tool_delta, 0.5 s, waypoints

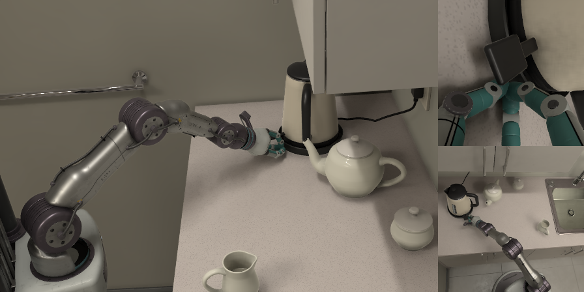R 84 892 1353, 67 57 48, 74 -41 -54, 0, tips 0 -9 124, 1 1 121, -7 4 125. Camera 913, -5 54 84, 100 9 0

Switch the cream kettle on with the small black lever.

R511504520497506500501t500504498i499499499m507496496
